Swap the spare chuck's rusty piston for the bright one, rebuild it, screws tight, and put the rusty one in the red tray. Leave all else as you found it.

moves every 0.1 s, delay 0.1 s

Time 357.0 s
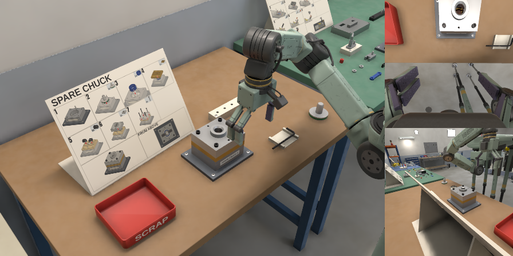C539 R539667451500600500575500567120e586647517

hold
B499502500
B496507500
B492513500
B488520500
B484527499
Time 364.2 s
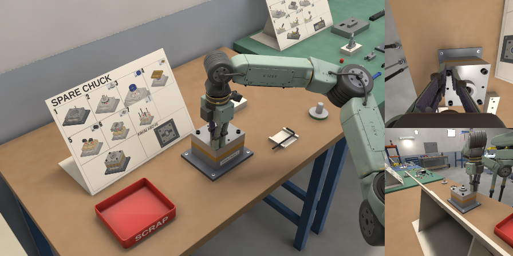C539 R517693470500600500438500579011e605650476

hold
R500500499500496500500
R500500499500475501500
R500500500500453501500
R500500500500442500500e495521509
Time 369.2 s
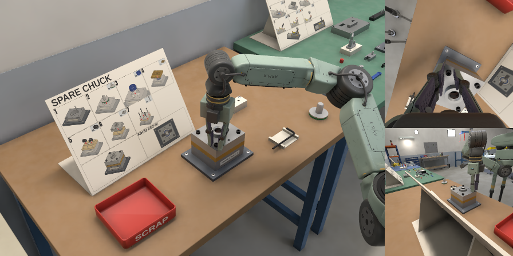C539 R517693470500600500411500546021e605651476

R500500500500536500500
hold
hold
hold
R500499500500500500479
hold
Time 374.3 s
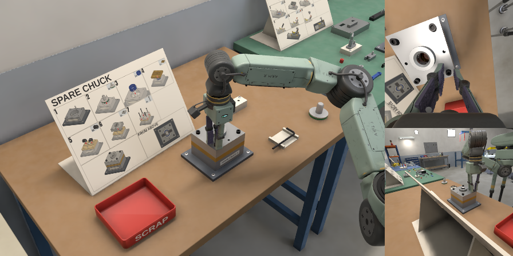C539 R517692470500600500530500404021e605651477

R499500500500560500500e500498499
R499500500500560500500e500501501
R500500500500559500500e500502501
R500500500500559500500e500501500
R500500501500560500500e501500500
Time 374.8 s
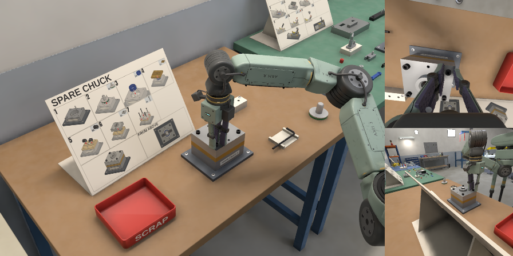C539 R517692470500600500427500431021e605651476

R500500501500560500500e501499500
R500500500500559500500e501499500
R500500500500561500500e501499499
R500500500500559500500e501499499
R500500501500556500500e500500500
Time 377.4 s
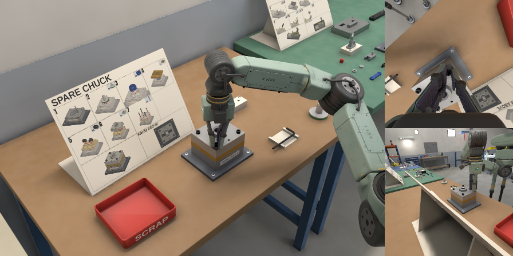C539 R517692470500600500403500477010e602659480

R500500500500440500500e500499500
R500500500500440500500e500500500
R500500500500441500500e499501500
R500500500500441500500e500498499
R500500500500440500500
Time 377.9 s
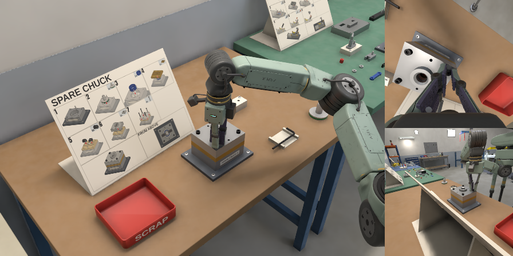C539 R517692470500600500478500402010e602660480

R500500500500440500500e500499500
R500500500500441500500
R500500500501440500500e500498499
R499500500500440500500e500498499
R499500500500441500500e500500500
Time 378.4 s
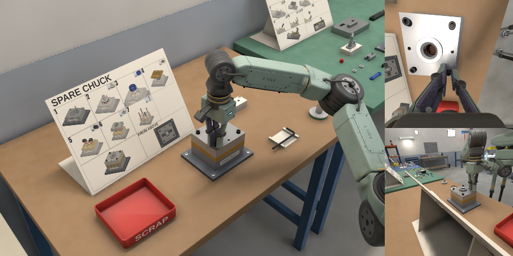C539 R517692470500600500579500438010e602660480

R499500500500441500500e500499500
R499500500500441500500e501498499
R499500500500439501500e501498499
R499500500500440500500e499501500
R499500500500445500511e501497499
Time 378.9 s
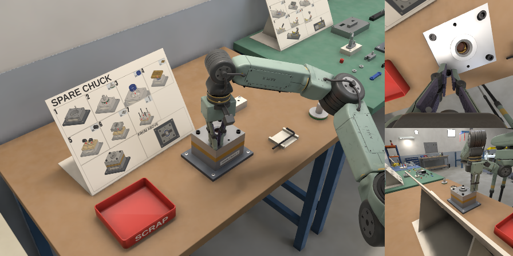C539 R517692470500600500590500544010e603659480

R499500499500466501500
R499500499500487501500
R500501500500498500500
R501500501500504500500
R501500500500525500500
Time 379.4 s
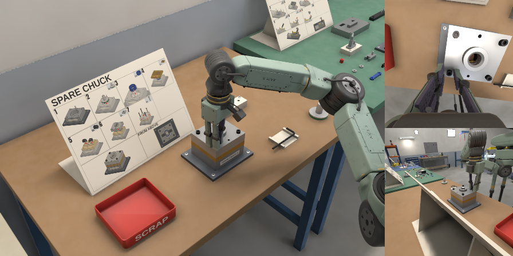C539 R517692470499600500565501576021e603659480

R500500500500547500500
R500500500500557500500e505480492
R500499500500559500500
R500499499499560500500e502490496
R500500500499559500500e501497499
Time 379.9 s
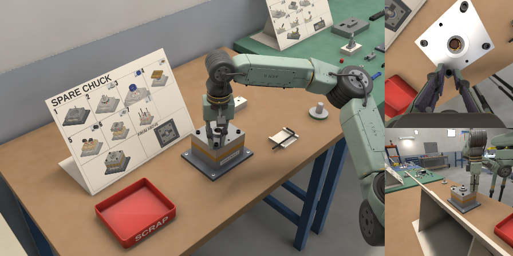C539 R517692470500600500600500495021e605651477

R500501500500560500500e499502501
R500500500500559500500
R499500499500559500500e500501500
R500499500500559500500e500500500
R499500500500560500500e500502501
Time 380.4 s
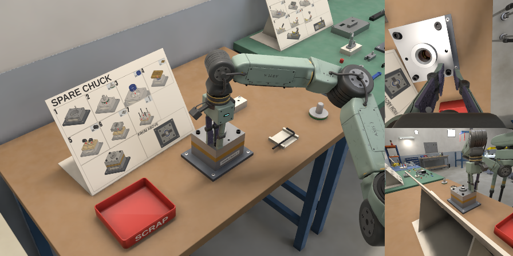C539 R517692469500600500540500408021e605650476

R500500500500560500500e500501501
R500501500500559500500e500502501
R500500501500559500500e501499499
R499500500500559500500e500500500
R500500500500560500500e499502501
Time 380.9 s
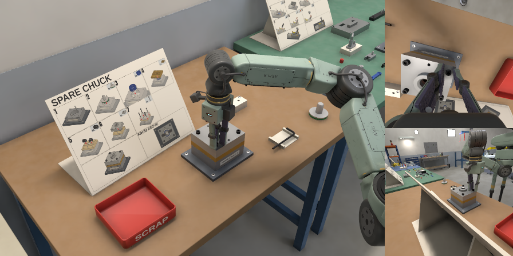C539 R517692470500600500434500425021e605651476

R500500500500559500500e500500500
R500500501500560500500e500501500
R500499501500560500500e501499500
R500500500500559500500e501500500
R500500500500560500500e501498499
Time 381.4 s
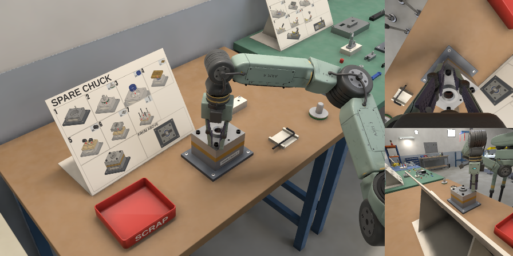C539 R517692470500600500404500526021e605651476

R500500500500555500500
R500500500500535500500
hold
R500500501500502500500
hold
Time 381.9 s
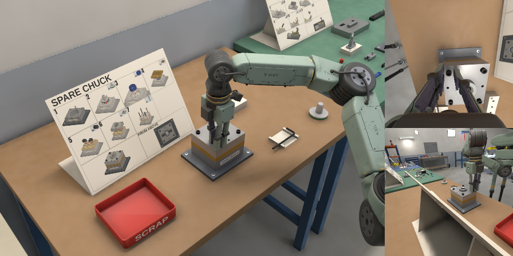C539 R517692470500600500438500579021e605648475

R500500500
R500500500500500500479
hold
R500500500
hold
hold
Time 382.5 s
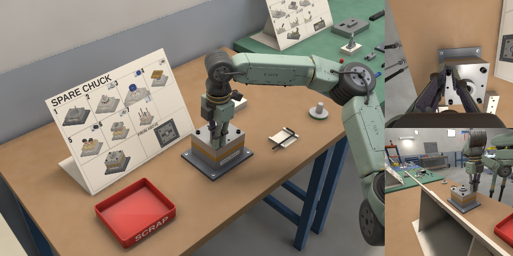C539 R517692470500600500439500579011e605648475

hold
hold
hold
R500500500500495500500
R500500500500475500500
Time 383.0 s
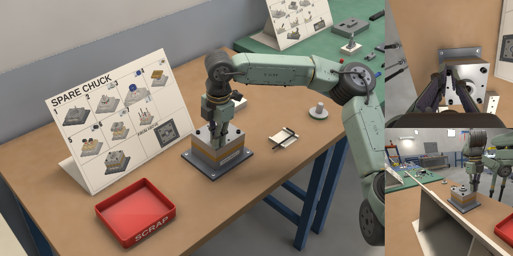C539 R517692470500600500439500579010e605648475

R500500499500454500500
R500500499500444500500
R500500499500441500500e494522509
R500500499500441500500
R500500499500441500500
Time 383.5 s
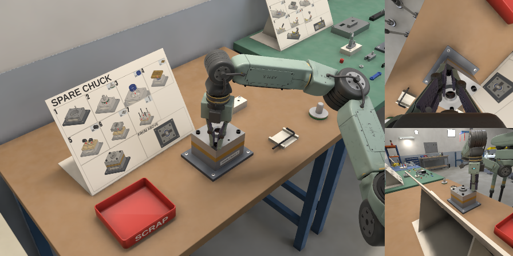C539 R517692470500600500401500511010e604655478

R500500499500442500500e498506502
R500500500500442500500e500502501
R500500500500442500500e500502501
R500500500500442500500e501499500
R500500500500440500500
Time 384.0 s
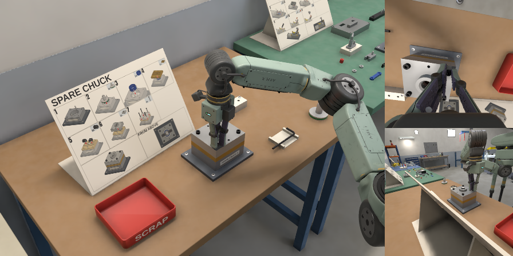C539 R517692470500600500445500416010e602660480

R500500500500441500500e501498499
R500500500500441500500
R500500500500441500500e501497499
R500500500500440500500
R500500499500442500500e501499500
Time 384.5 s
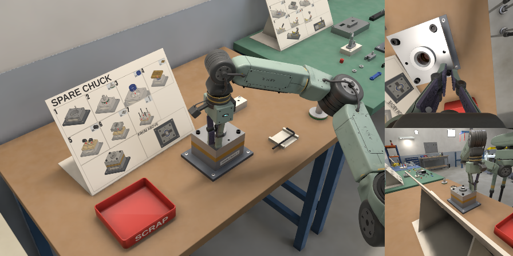C539 R517692470500600500551500414010e602660480

R499500500500440500500e501498499
R499500499500440500500e500500500
R499500500500441500500e500499500
R500500499500441500500
R500500499500441500500e501498499
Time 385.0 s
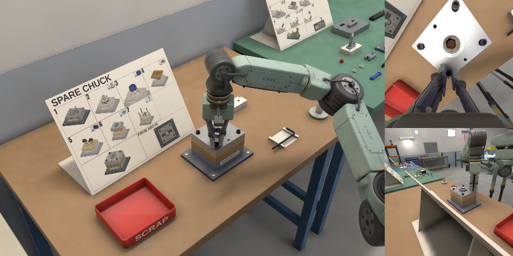C539 R517692470500600500600500507010e602659480

R499500499500441500500
R499499500500442500500e500498499
R500498500499446500500e500496499
R500498499500467500500
R500499499500488500500
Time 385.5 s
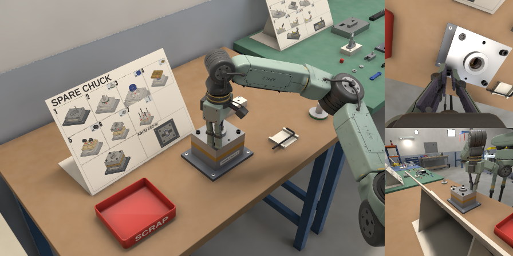C539 R517692470500600500541500591010e602659480

R500500500500498500500
hold
R500500500500500500514
hold
hold
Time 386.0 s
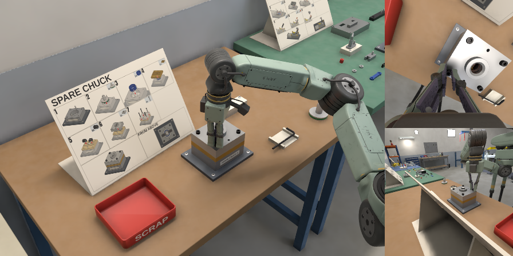C539 R517691470500600500531500595011e602660480

hold
hold
hold
R500499500500504500500
R500497501500524500500
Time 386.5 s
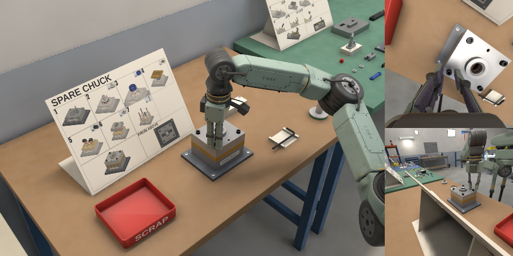C539 R517691470500600500530500595024e602660480

R501496501500544500500
R501494500500554500500
R500494500500556500500
R499495501499556500500e505479490
R499498502499556500500e502487494
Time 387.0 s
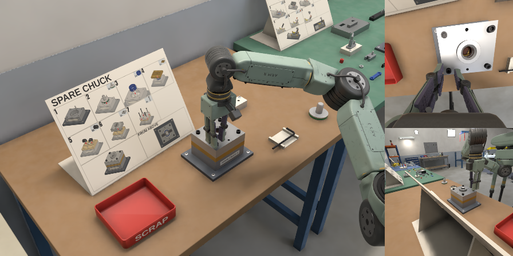C539 R517689470500600500588500548024e604653477

R497499503500556500500e498496498
R494500505500555500500e495501500
R492500507500555500500e493501499
R491500509500557500500e492499498
R490500511500557500500e490502499
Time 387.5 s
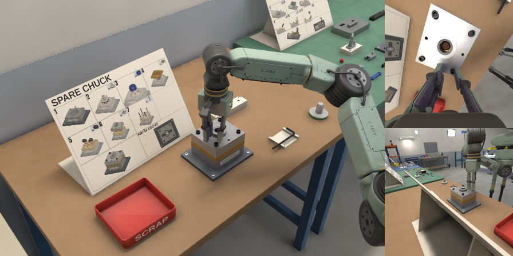C539 R515689472500600500586500449024e602649475

R489500512500555500500e490500498
R489500513500556500500e489500498
R489499512500556500500e489501498
R489500512500556500500e489498496
R489501511501555500500e489499497
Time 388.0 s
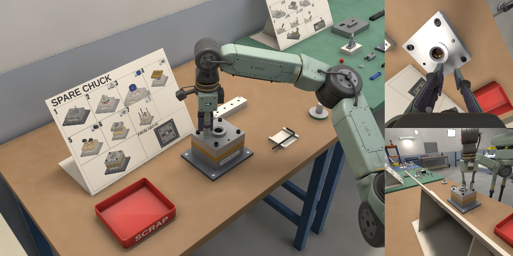C539 R509688479500600499497499400024e596650474

R490500510501555500500e490502498
R492501509500555500500e492499497
R494501507500556500500e495497497
R495502505501557500500e496502500
R497504503501557500500e499501500
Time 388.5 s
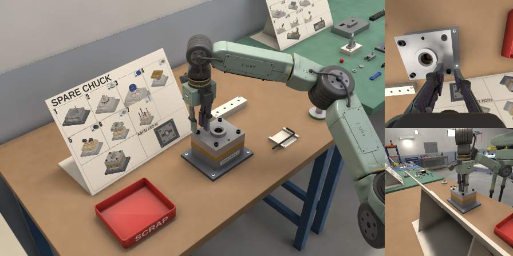C539 R504689484500600499412500452024e591649473

R499506501500556500500e501502501
R500505501500556500500e502503501
R500506501500557500500e502500500
R500506500500557500500e502504502
R501505500500551500500e502504503
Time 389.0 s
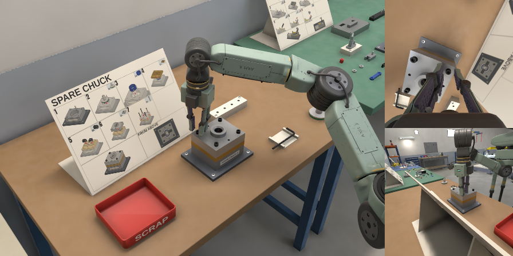C539 R503691485500600500415500553024e591650473

R501504500500533500500
R500501500
R500500500500502500500
hold
hold
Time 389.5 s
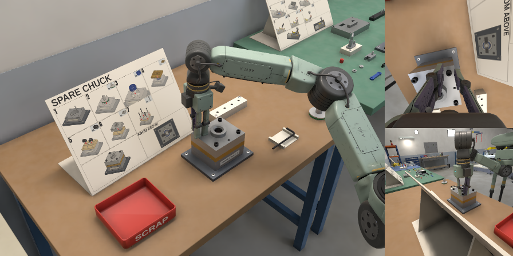C539 R504693485500600500451500587024e591650473

R500500500500499500476
hold
hold
hold
hold
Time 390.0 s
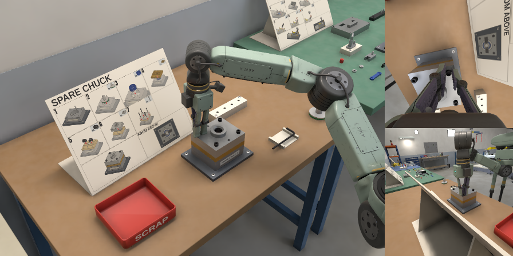C539 R504693485500600500451500587011e591650474

hold
hold
R500499499
R500499499500496500500
R499499499500476500500
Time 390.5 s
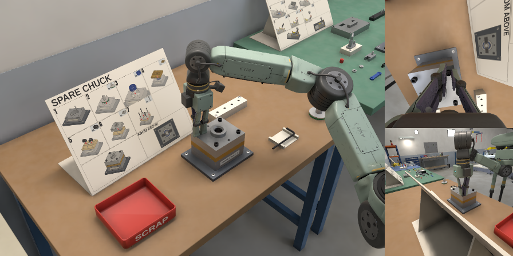C539 R504693485500600500451500587010e591650473

R499499499500453500500
R499499499499442500500
R499499499499439501500
R500499499500439501500
R500499499500440501500
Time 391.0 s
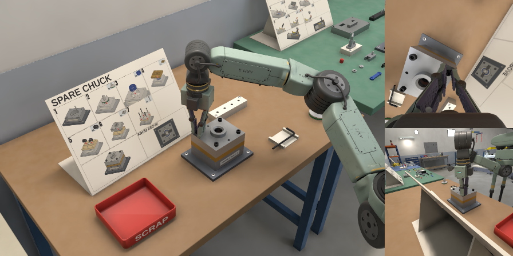C539 R503693485500600500403500525010e590654475

R500499499500441500500
R500499499499441500500
R500499499499441500500
R500499499500440501500
R500499499500441501500
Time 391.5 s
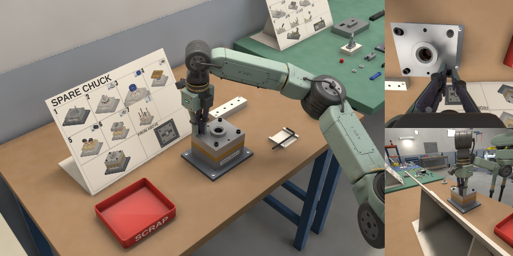C539 R504693485500600500436500423010e589659477

R500499499500440500500e499502500
R500499500499441500500
R500499500499441500500
R499499500500441500500e499501500
R499499500500440501500e502493498
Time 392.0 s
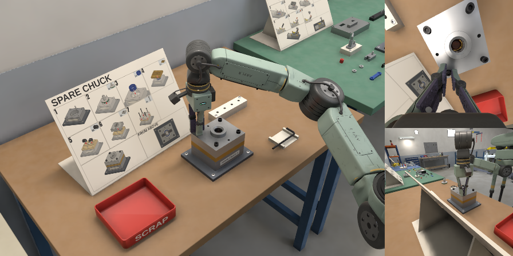C539 R504693485500600500540500409010e589662477

R499499500500440501500
R499499500500440500500
R499499500500440500500e499500500
R499499500500440501500e502494499
R499499499500440501500
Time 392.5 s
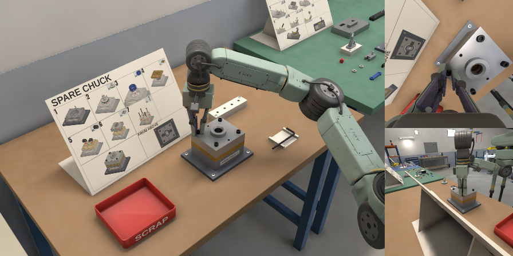C539 R504693485500600500600500497010e589661477

R499499499500444501511
R499499499500465500500
R499499499500487500500
hold
R500501501500504500500
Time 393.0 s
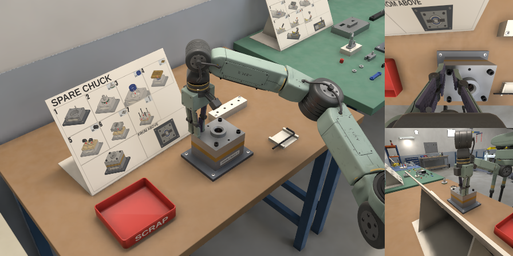C539 R504692485500600500575500566020e588662477

R500501500500525500500
R500500500500547500500
R500500500500558500500
R501500500500560500500
R500500499500560500500
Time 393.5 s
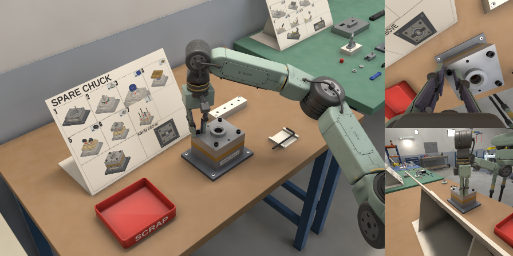C539 R504693485500600500599500515021e589660477

R500500499500561500500
R500499500500559500500
R500499500500560500500
R500500500500559500500
R500500500500559500500
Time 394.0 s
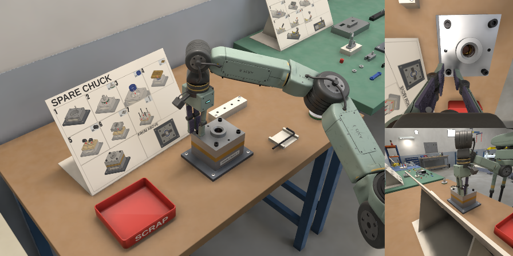C539 R504693484500600500556500417021e590655475

R500500500499559500500
R499500500500559500500e501494497
R500500500500559500500e500498499
R499500500500560500500
R500500501500560500500e500501501
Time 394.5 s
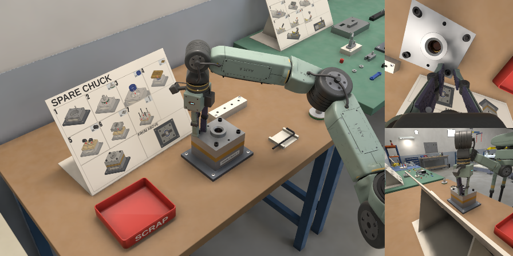C539 R503693484500600500451500413021e591651473

R500500500500561500500
R500501500500559500500e500502501
R500499500500560500500e499501500
R500500501500560500500
R500500501500560500500e499500500
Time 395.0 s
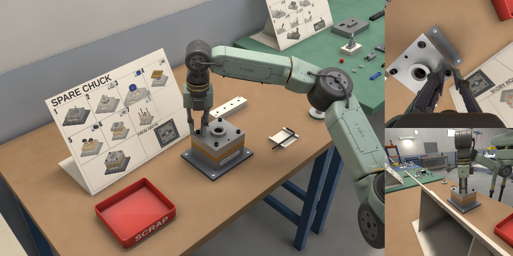C539 R503693485500600500400500507021e591651473

R500500500500559500500
R500500500499555500500
R500499500500534500500
R500500500500513500500
hold
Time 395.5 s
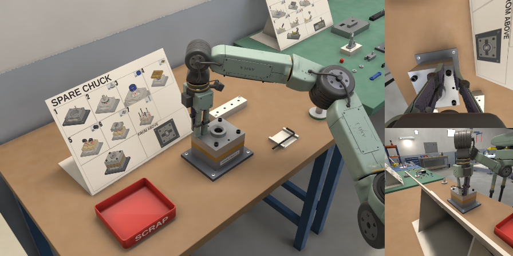C539 R503692485500600500449500586021e592648472

R500500500
hold
hold
R500500500500500500479
hold
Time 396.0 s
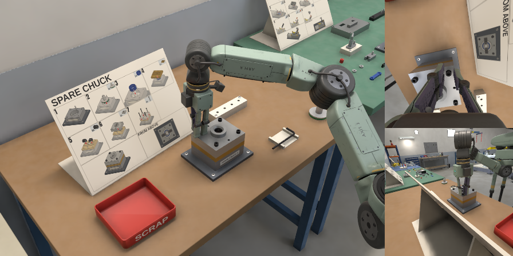C539 R503693485500600500451500587021e592648472

hold
hold
hold
hold
hold
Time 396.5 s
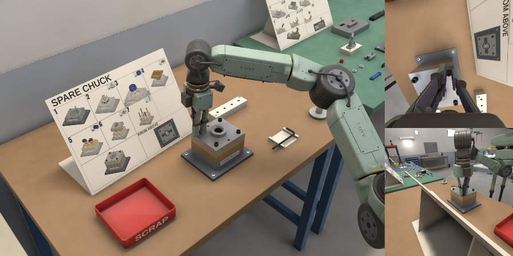C539 R503693485500600500451500587010e592648472

hold
R500500500500486500500
R500500500500463500500
R500500500500447500500
R500500500500441500500
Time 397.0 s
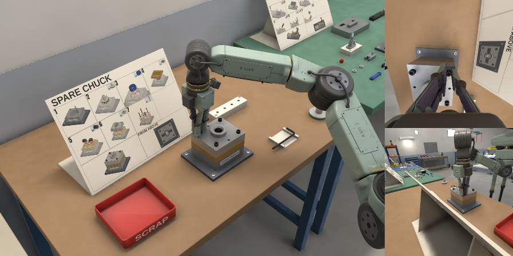C539 R503693485500600500423500564010e591650473

R500500500500440500500
R500500500500439500500
R500500500500441500500
R500500500500440501500
R500500500500440501500e498512505
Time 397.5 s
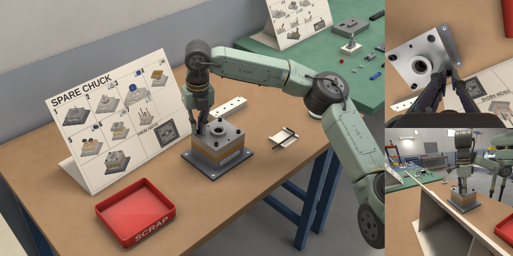C539 R504693485501600500409500459010e590655475

R499500500500440501500
R499500500500441501500
R499500500500441501500
R499500500500440500500
R499500500500441500500e500499500
